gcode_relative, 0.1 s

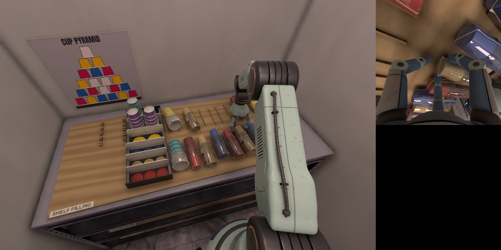R 467 -320 38, -22 4 -97, -96 17 22, 43, tips 0 -27 146, 27 15 147, -27 14 147. Base. Camera 40 177 737, 59 -28 -75, -43 -90 0

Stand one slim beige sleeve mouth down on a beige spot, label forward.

G91 G1 X0.0 Y0.0 Z0.0 A0.0 B0.0 C0.0 S24.6
